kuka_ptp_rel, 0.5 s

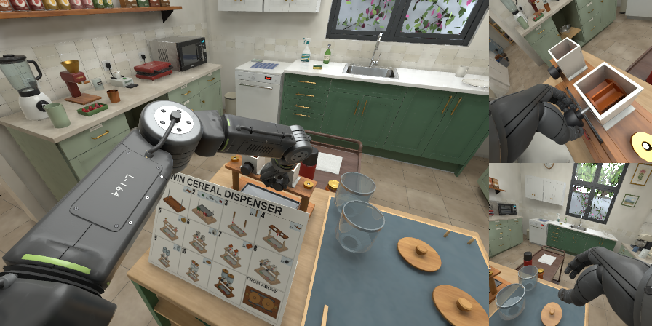R joints 74 67 -41 94 88 -69 35, 574 -331 453, 20 50 -84, 98 -8 19, 26, tips 12 20 104, 20 58 105, 5 59 106, -8 34 55, -18 32 50. L joints 102 18 -122 67 87 -74 135, 651 159 191, 16 -29 -94, -16 -95 26, 27, tips 13 -18 104, 21 -59 105, 5 -57 105, -9 -36 47, -19 -35 43. Torso joints 850. Base. Head 25 36. Camera 135 35 655, 73 34 -59, 42 -91 0

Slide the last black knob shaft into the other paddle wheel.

L: PTP_REL {A1 -1.38, A2 -2.07, A3 0.76, A4 -5.13, A5 0.54, A6 -0.18, A7 -2.78}
L: GRIP(12.7)
